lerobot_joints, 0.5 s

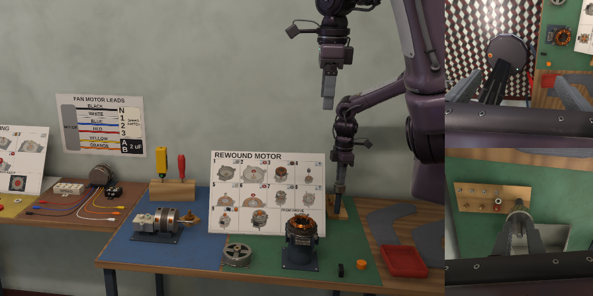R joints 84 65 -119 67 -56 10 59, 461 -523 961, 0 0 -100, -61 80 0, 20. L joints 163 17 -117 114 -55 62 -145, 343 20 1396, 0 0 -100, 41 -91 0, 110. Torso joints 922. Base. Camera 20 895 1606, 54 -77 -35, -82 -57 0
{"right_j1.pos": 83.7, "right_j2.pos": 64.6, "right_j3.pos": -118.9, "right_j4.pos": 67.5, "right_j5.pos": -56.4, "right_j6.pos": 10.0, "right_j7.pos": 59.4, "right_grip.pos": 18, "left_j1.pos": 162.9, "left_j2.pos": 16.5, "left_j3.pos": -116.6, "left_j4.pos": 113.9, "left_j5.pos": -55.2, "left_j6.pos": 61.9, "left_j7.pos": -145.4, "left_grip.pos": 100, "t1.pos": 922.0, "forward.pos": 0.0, "left.pos": 0.0, "turn_left.pos": 0.0}

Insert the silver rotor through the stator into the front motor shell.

{"right_j1.pos": 83.6, "right_j2.pos": 64.3, "right_j3.pos": -118.9, "right_j4.pos": 67.0, "right_j5.pos": -56.5, "right_j6.pos": 10.4, "right_j7.pos": 59.2, "right_grip.pos": 1, "left_j1.pos": 162.9, "left_j2.pos": 16.5, "left_j3.pos": -116.6, "left_j4.pos": 113.8, "left_j5.pos": -55.2, "left_j6.pos": 61.9, "left_j7.pos": -145.4, "left_grip.pos": 100, "t1.pos": 922.0, "forward.pos": 0.1, "left.pos": 0.1, "turn_left.pos": 0.0}
